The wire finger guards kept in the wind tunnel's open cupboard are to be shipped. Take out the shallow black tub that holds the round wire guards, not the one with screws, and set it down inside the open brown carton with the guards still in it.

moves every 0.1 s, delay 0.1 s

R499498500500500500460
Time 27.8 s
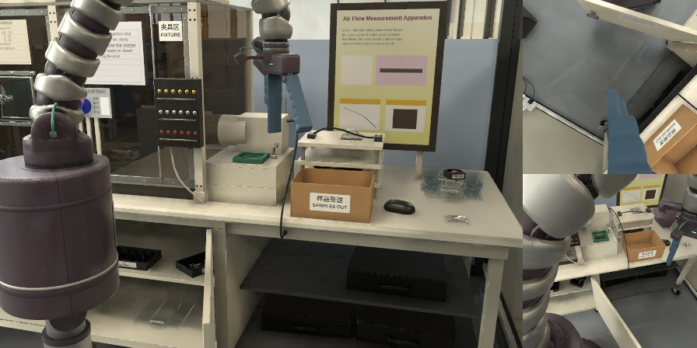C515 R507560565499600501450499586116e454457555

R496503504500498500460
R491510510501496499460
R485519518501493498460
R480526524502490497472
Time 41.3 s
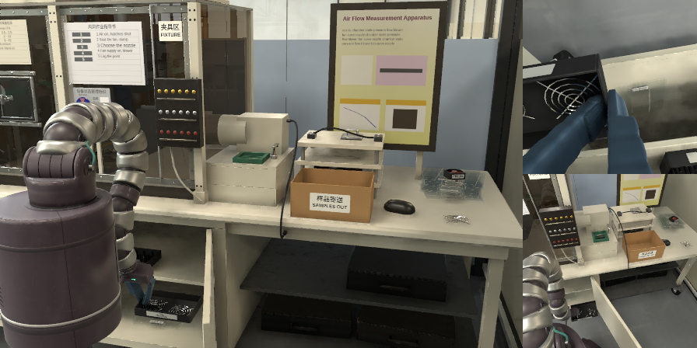C515 R395725648512589543403500525002e394603641

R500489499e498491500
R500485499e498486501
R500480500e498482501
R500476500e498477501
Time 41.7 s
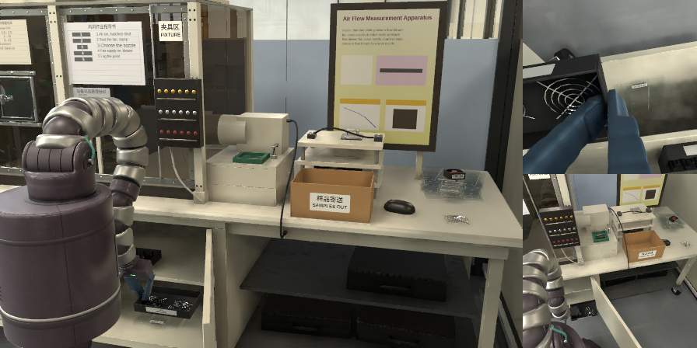C515 R395720648512589543403500526002e394599641

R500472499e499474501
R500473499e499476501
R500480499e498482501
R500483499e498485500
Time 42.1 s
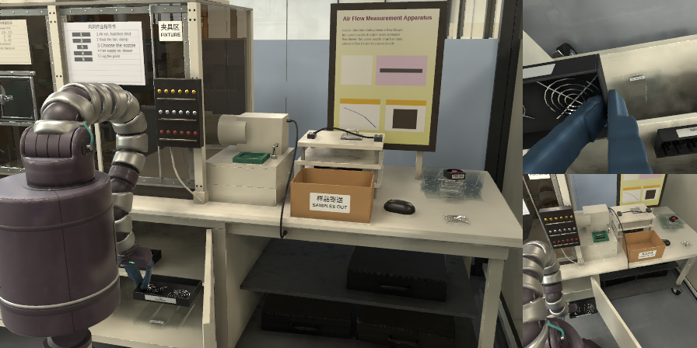C515 R395709648512589543403500525002e395589641

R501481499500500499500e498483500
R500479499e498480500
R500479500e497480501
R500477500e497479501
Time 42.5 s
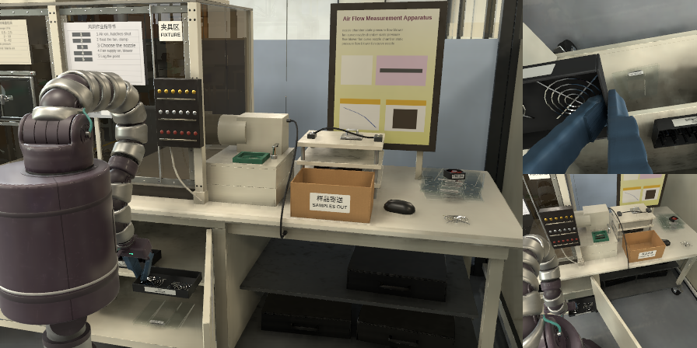C515 R395702648512589543403500526002e395581641

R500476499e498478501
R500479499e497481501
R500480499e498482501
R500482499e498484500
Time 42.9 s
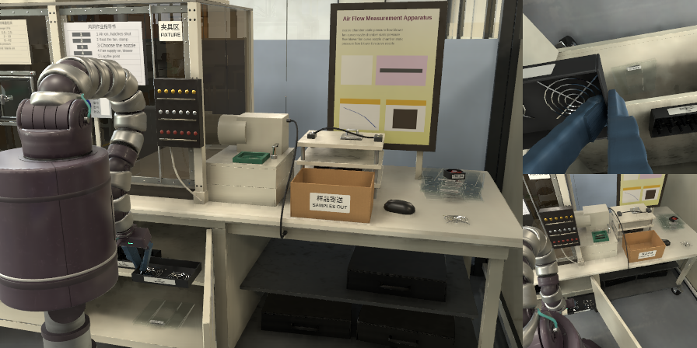C515 R395693648512589543403500525002e395572641

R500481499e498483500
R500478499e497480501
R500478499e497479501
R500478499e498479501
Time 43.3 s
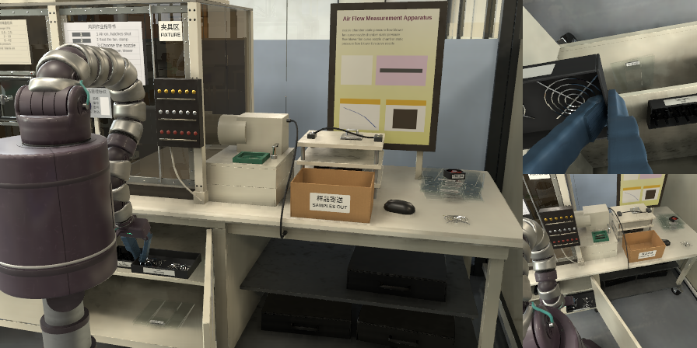C515 R395684648512589543403500525002e395564641

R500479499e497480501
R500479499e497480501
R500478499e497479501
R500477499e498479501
